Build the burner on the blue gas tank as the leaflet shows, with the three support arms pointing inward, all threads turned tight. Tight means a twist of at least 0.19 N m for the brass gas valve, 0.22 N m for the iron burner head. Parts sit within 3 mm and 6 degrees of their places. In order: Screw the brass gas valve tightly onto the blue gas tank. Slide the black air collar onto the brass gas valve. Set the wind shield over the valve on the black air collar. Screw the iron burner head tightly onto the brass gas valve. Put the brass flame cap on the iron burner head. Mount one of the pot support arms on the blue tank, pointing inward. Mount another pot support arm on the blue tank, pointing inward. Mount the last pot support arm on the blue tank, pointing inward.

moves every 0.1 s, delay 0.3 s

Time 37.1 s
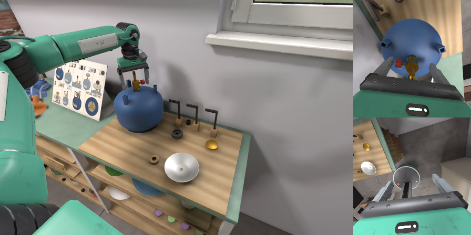C538 R599538298500600500588500453110e636498214 L454589420500600500422500437100e399537344 E529538

L500498498500445501500
L500498498500447501460
L500498499500450500500e504496501
L500499499500463500500
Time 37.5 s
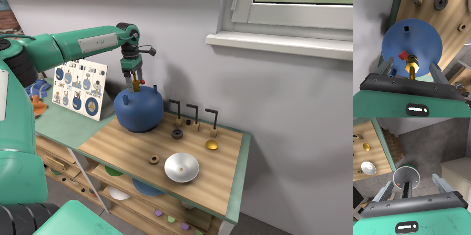C538 R599538298500600500588500453110e636498214 L454589420500600500502500400080e400535344 E529538

L501499498500482500500
hold
hold
L500498499500501500460
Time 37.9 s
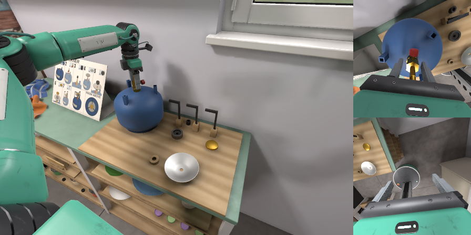C538 R599538298500600500588500453110e636498214 L454589420500600500558500418050e400534344 E529538

L500498499500501500460
L500499498500500500462
hold
L500499498500512500500
